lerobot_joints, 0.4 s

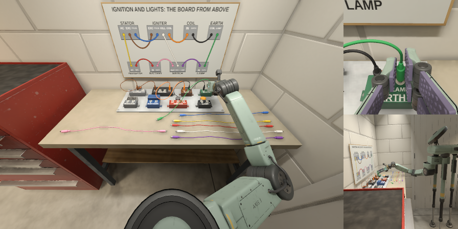R joints 71 71 -64 99 -128 57 21, 903 -244 78, 90 -1 -43, -1 -100 0, 11. Torso joints 486. Base. Head 0 43. Camera 238 0 441, 73 0 -68, 0 -100 0
{"j1.pos": 71.4, "j2.pos": 71.3, "j3.pos": -63.5, "j4.pos": 99.5, "j5.pos": -128.0, "j6.pos": 56.9, "j7.pos": 21.1, "grip.pos": 9, "t1.pos": 485.7, "forward.pos": 0.0, "left.pos": 0.0, "turn_left.pos": 0.0, "pan.pos": 0.1, "tilt.pos": 43.0}

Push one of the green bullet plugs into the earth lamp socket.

{"j1.pos": 71.9, "j2.pos": 70.3, "j3.pos": -65.3, "j4.pos": 99.5, "j5.pos": -128.6, "j6.pos": 55.8, "j7.pos": 21.3, "grip.pos": 1, "t1.pos": 487.5, "forward.pos": 0.1, "left.pos": 0.0, "turn_left.pos": 0.0, "pan.pos": 0.1, "tilt.pos": 43.0}
